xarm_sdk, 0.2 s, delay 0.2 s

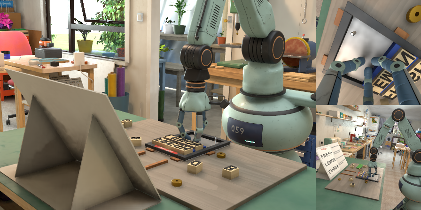R 358 3 35, 0 0 -100, 100 -1 0, 15, tips 0 -16 147, 13 8 146, -13 7 146. Base. Camera 1264 735 412, -69 -68 -23, -70 71 2
arm.set_servo_cartesian([357.5, 2.6, 34.8, -179.8, -0.3, 89.5])
arm.set_gripper_position(93)
arm.move_thumb(0.0, -16.3, 146.9)
arm.move_index(13.4, 7.8, 146.5)
arm.move_middle(-13.5, 7.4, 146.4)
base.move(0.0, 0.0, 0.0)

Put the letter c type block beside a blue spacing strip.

arm.set_servo_cartesian([358.6, -2.0, 66.7, -179.3, -0.2, 90.0])
arm.set_gripper_position(172)
arm.move_thumb(0.0, -27.3, 146.9)
arm.move_index(23.9, 13.8, 146.5)
arm.move_middle(-24.0, 13.4, 146.4)
